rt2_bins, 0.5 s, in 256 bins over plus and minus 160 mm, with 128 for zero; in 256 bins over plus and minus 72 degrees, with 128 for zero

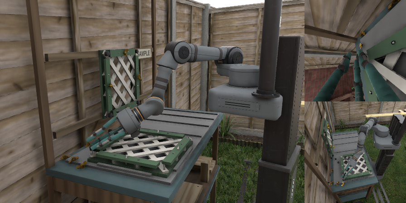R 506 461 88, 54 70 -47, 54 -72 -44, 27. Base. Camera -268 1095 476, 58 -78 -22, -80 -60 -1

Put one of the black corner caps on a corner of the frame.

0 128 127 121 128 128 128 212 128 128 128
